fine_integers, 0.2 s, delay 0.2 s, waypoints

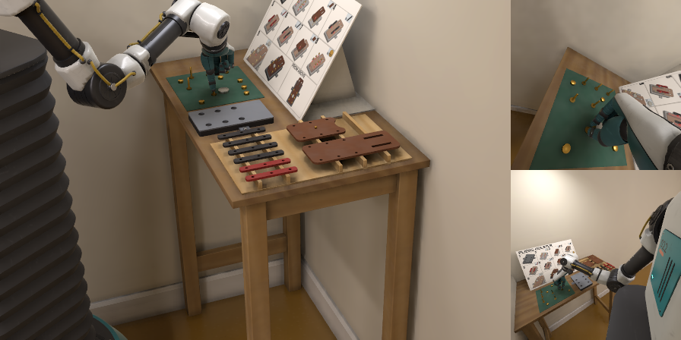R 535 -233 27, 0 0 -100, 81 58 0, 0, tips 15 38 125, 16 55 126, 6 44 74, -10 40 66, -22 39 60. Base. Camera -893 -1463 851, 69 53 -50, 60 -80 -4
53486,-23345,2737,14387,27918,-32,0,1504,3818,12525,1636,5462,12647,608,4367,7424,-1005,4002,6613,-2153,3929,5953,0,0,0

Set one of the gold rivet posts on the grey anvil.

53437,-23403,3397,14389,27921,-40,0,1520,4141,12454,1626,5232,12487,608,4367,7174,-1003,4052,6271,-2100,3930,5703,0,26,7
